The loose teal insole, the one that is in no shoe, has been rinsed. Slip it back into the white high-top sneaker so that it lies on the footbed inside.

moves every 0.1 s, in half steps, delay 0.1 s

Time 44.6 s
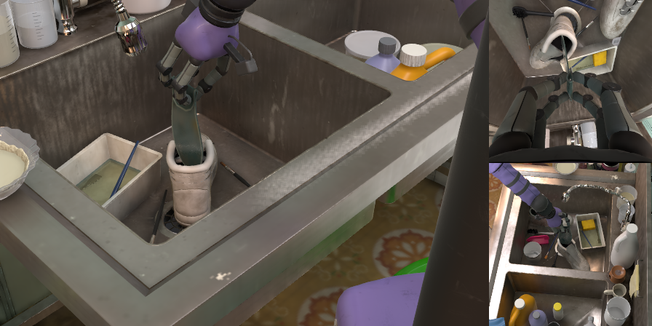C538 R480642474464591520431488429003t519490645i518509645m482509646r482490646e535530408

R499532498
R502530499500502500500
R502528499
R499522498
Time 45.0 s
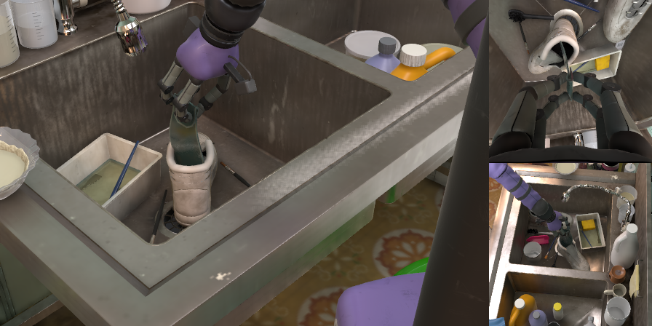C538 R480649474464591521430488429003t519490646i518509646m482509646r482490646e535534411

R500516500t500511495
R500508500
hold
hold
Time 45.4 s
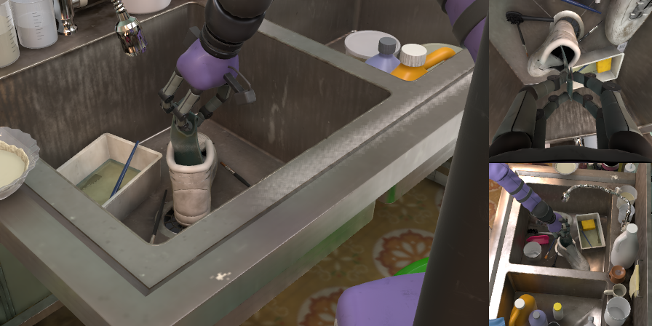C538 R480651474464591521430488429003t519490645i518509646m482509646r482490646e535535412

R500504496504500500500
R499510494507500501500
R497514490509500500500
R498518488513500500500
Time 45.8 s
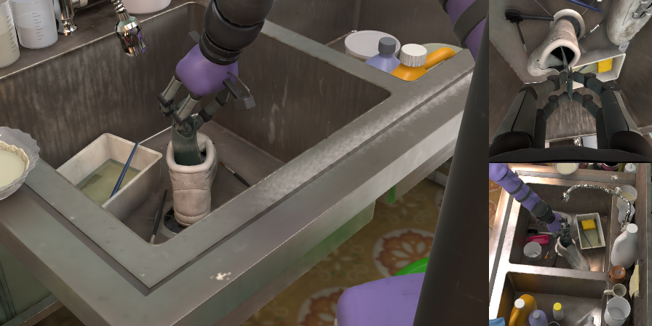C538 R480653473464590525430492429003t519490645i518509646m482509646r482490646e535535412

R496518484518498500500
R499518485520496499500
R498516483522494500500
R500514482524494499500
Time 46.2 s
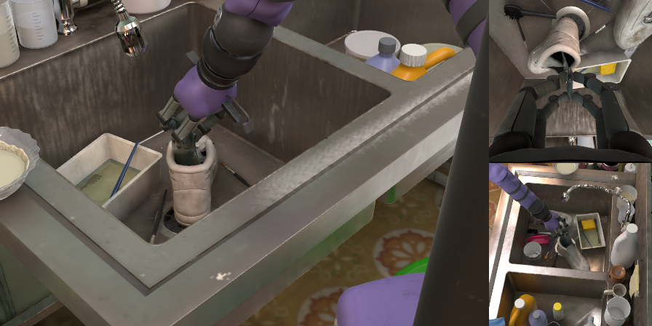C538 R479657470463585537432503427003t519490646i518509646m482509646r482490646e537536414

R501512484522496500500
R498508488516496501500e511510512
R499504494509498500500e508506507
hold
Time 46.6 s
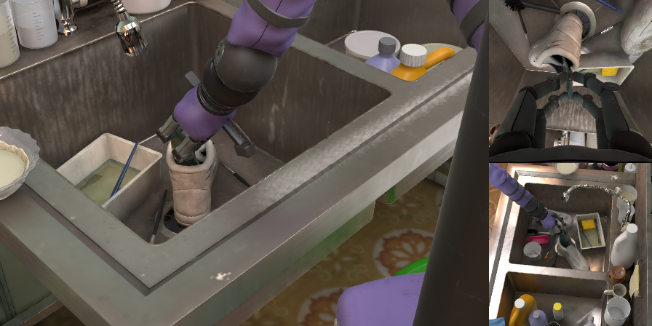C538 R479659468462580547434512426003t519490646i518509645m482509646r482490646e539537416

hold
hold
R502500499499492498500
R503500501501482497500
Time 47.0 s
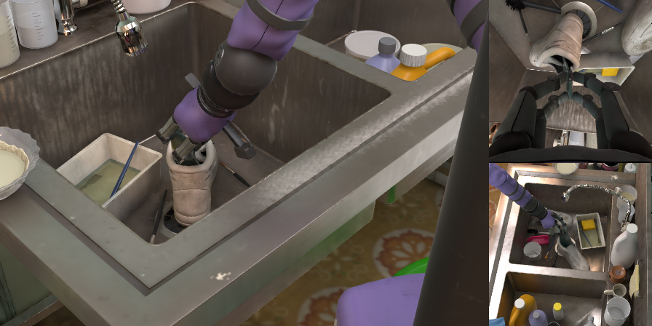C538 R479659468462580546436513424003t519490646i518509645m482509646r482490646e540537416

R504498503501474497500
R505498502500468496500
R505500502500466496500
R506500503500466496500
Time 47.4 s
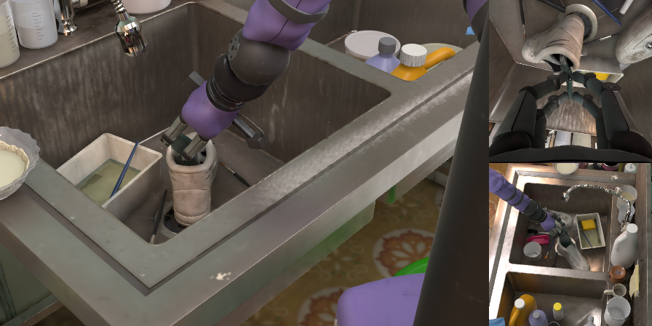C538 R480659468455581537455515412003t519490645i518509646m482509646r482490646e547539420

R505500502500468496500
R505498502501468497500
R506498503503466496500
R505500502502466495500
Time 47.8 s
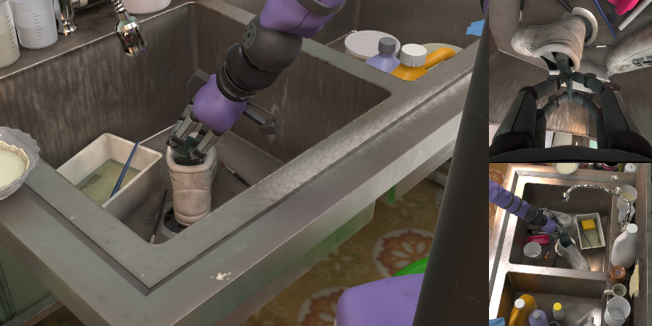C538 R481659468450583525479517404003t519490645i518509646m482509646r482490646e556542424

R503500501500466496500
R504498503500466496500r500518492e545530521
R506500503500466496500
R506500503503468496500e542536521
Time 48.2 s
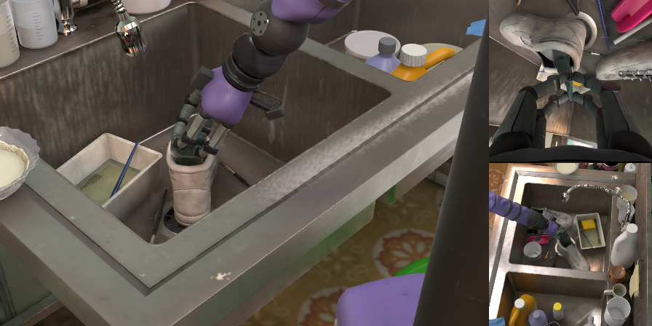C538 R482659468448585512505517402003t519490645i518509646m482509646r482491646e564548428

R505504502512474498500
R506508499522482500500e507502501
R504512495530484500500e493490495
R505514497530486500500
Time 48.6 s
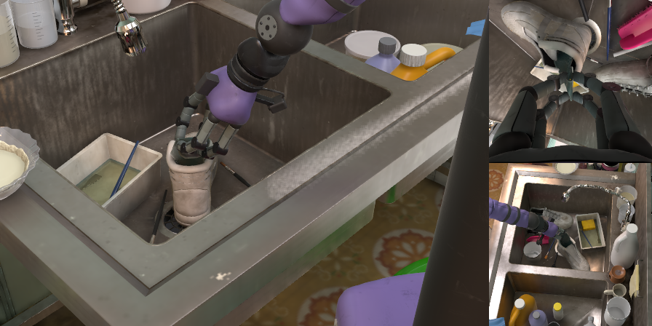C538 R483661468447583516521532408003t519490645i518509646m482509646r482491646e567549429

R505510497523490501500
R504506498519492501500
R503502501512496501500
hold
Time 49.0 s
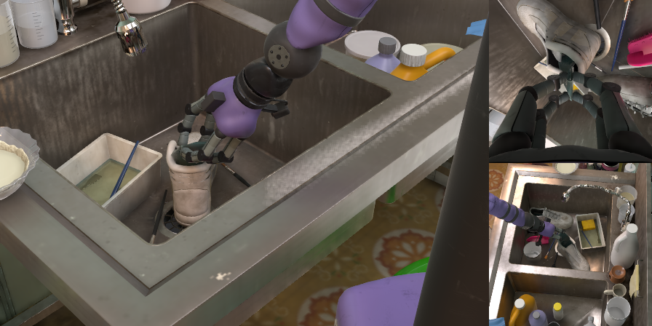C538 R484663468445580525527545415003t519490645i518509646m482509646r482491646e562546427

hold
R499504498494498494500
R495506498489496488500
R493508499486494482500
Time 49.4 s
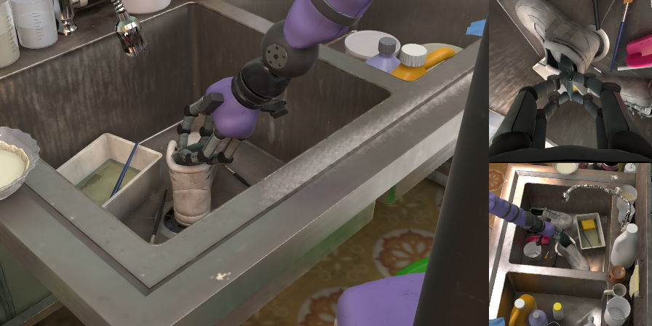C538 R483664468448583521530540413003t519490645i518509646m482509646r482491646e562548428

R493510499484494479500
R492512497481494476500
R490512498481492476500
R490512498481492476500
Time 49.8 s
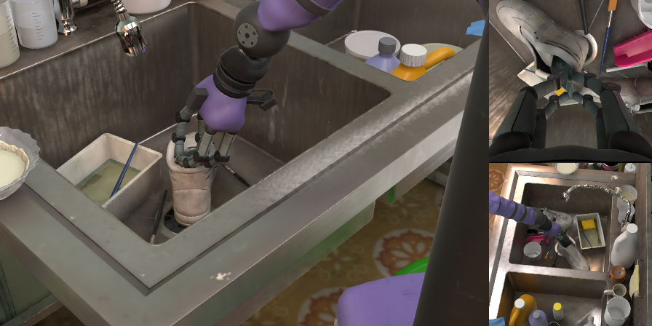C538 R482666467463593506540522411003t519491645i518510646m482509646r482491646e559554430

R492512497482492478500
R492510497483494482500
R495508498488496486500
R496504497494498492500
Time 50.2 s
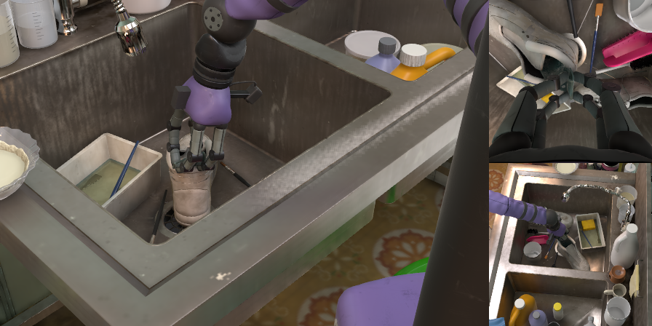C538 R481669467476597493546505411003t519491645i518510646m482510646r482491646e552561431

hold
hold
hold
R502498499506502506500
R504496500511506512500
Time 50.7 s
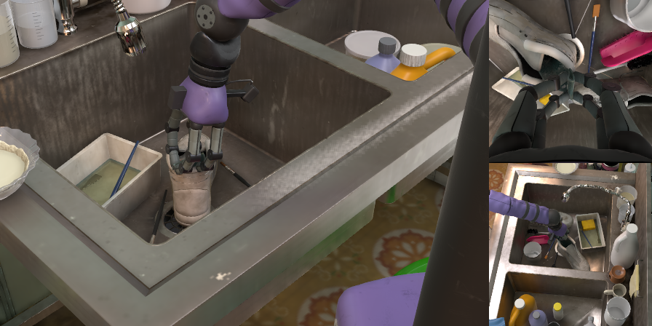C538 R481669467477597493546505411003t519491645i518510646m482510646r482491646e553560431

R507492501514510518500
R505490502518512522500
R506488503522512525500
R507486501520512526500
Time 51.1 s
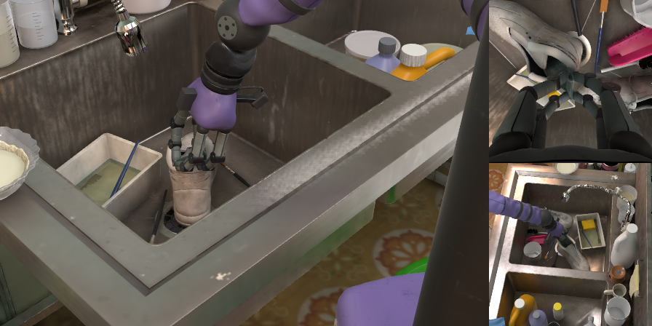C538 R482667467463593508537522410003t519491645i518510646m482510646r482491646e558552429

R507488501520512526500
R507488501520514526500
R504488500518512525500
R507490501514508522500
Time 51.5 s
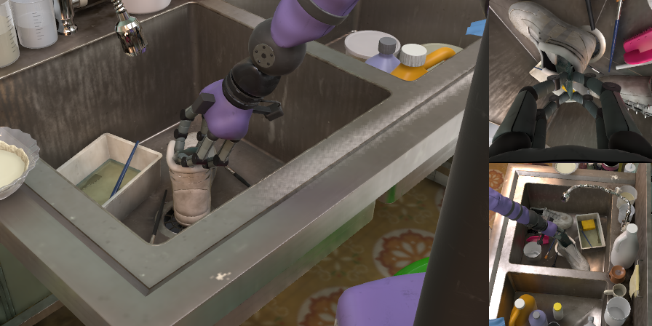C538 R483664468447581525522541412003t519490645i518509646m482509646r482491646e556545426

R510498497498498517500
R511502494481486510500
R516500501474480507500
R519494506474480507500
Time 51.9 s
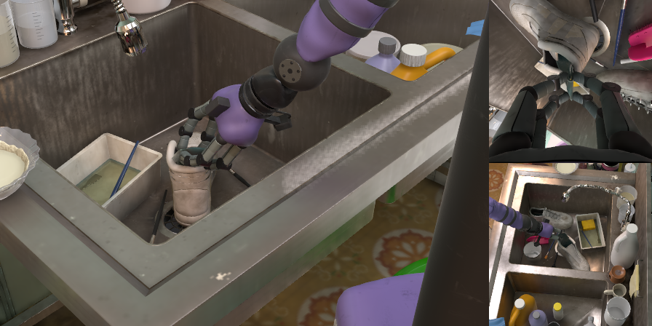C538 R484664467438577518521538410003t519490645i518509646m482509646r482491646e580559432

R520492508473480510500
R517496502473480510500
R512498498477484508500
R510498497483488507500
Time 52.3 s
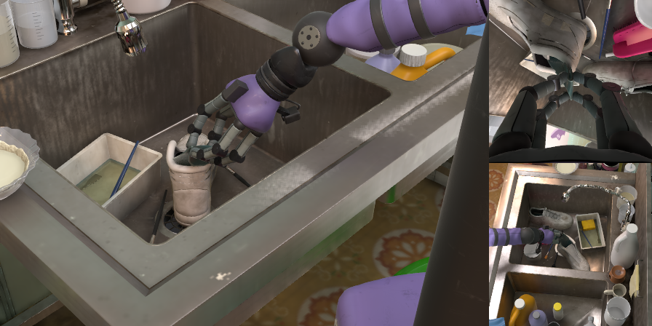C538 R488663467433574493533522408003t519491645i518510646m482509646r482491646e597586433

hold
R502500499496498502500
Re504512498
hold
